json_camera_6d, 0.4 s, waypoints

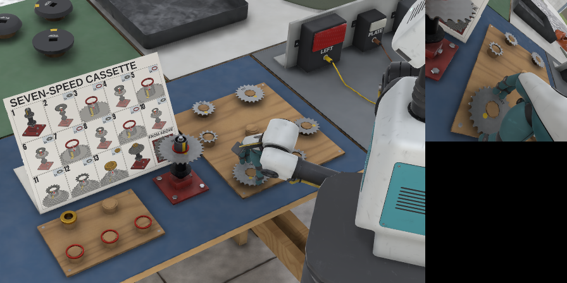R 102 74 1846, -3 76 65, -35 -62 70, 70, tips 15 4 124, 24 89 126, 6 89 125, -10 40 66, -21 39 59. Base. Camera 1296, 3 -76 -65
{"arm": {"position": [0.102, 0.074, 1.846], "rotation": [-0.934, 0.209, -0.288, -0.355, -0.619, 0.701], "gripper": 0.070, "thumb": [0.015, 0.004, 0.124], "index": [0.024, 0.089, 0.126], "middle": [0.006, 0.089, 0.125], "ring": [-0.010, 0.040, 0.066], "little": [-0.021, 0.039, 0.059]}, "base": [0.000, 0.000, 0.000]}

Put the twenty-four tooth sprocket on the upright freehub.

{"arm": {"position": [0.102, 0.074, 1.846], "rotation": [-0.934, 0.209, -0.289, -0.355, -0.618, 0.701], "gripper": 0.084, "thumb": [0.015, 0.004, 0.124], "index": [0.022, 0.104, 0.123], "middle": [0.004, 0.104, 0.125], "ring": [-0.010, 0.040, 0.066], "little": [-0.021, 0.039, 0.059]}, "base": [0.000, 0.000, 0.000]}
